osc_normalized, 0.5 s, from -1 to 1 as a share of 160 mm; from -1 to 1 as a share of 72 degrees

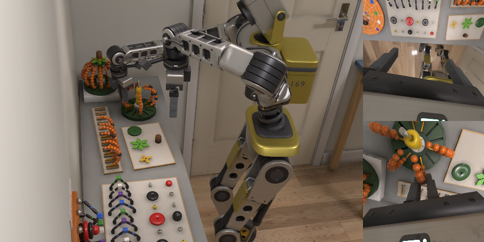R 524 -242 100, -11 -9 -99, -65 76 0, 14. L 336 225 408, 0 0 -100, 0 -100 0, 110. Base. Camera 373 1330 1160, -5 -80 -60, -100 2 5

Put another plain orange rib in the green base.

[0.005, -0.004, -0.125, 0.000, 0.000, 0.000, 1.00, 0.000, 0.000, 0.000, 0.000, 0.000, 0.000, -1.00, 0.000, 0.000, 0.000]
